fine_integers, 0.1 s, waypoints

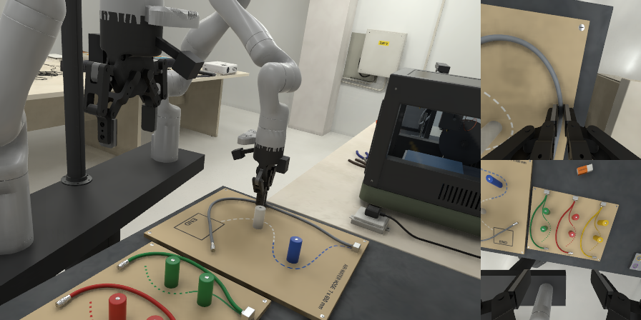R 435 -428 293, 0 0 -100, 0 -100 0, 85. L 522 31 26, 0 0 -100, 6 100 0, 9. Camera 729 -847 447, -28 90 -34, 93 34 12
43469,-42840,29269,31415,2,1,8529,52195,3096,2619,868,31393,31,949

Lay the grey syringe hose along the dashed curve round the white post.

43469,-42837,29269,31415,3,1,8533,52201,3113,2620,866,31388,28,0
